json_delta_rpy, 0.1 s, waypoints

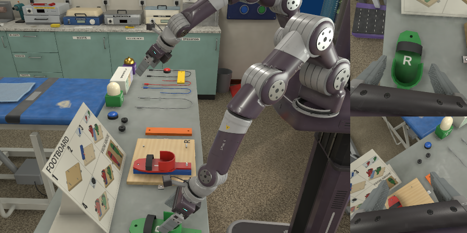R 625 -59 1193, 59 -22 -78, -35 -94 0, 91. L 491 381 875, 57 -4 -82, -6 -100 0, 93. Base. Camera 405 993 1571, 9 -87 -49, -99 -10 0

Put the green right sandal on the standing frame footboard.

{"right": {"position": {"x": -0.6, "y": -1.2, "z": 0.2}}, "left": {"position": {"x": 9.6, "y": -1.0, "z": -25.7}, "rotation": {"roll": 0.1, "pitch": -0.1, "yaw": 0.2}}}
